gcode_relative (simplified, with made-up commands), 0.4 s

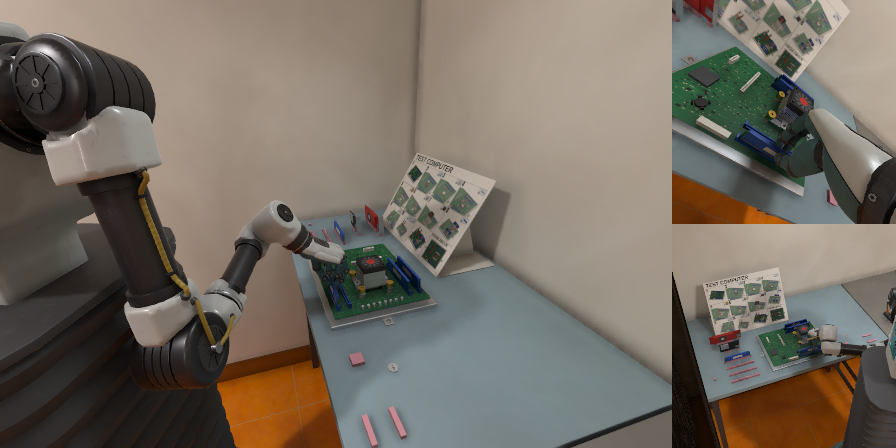R 324 -373 66, 3 -6 -100, 40 -91 7, 2, tips 14 38 124, 23 55 125, 6 55 125, -11 43 56, -22 42 51. Base. Camera -312 -517 510, 90 17 -41, 17 -98 -6

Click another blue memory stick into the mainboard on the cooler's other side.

G91 G1 X-0.7 Y2.0 Z-8.3 A0.1 B0.3 C0.9 S0.0
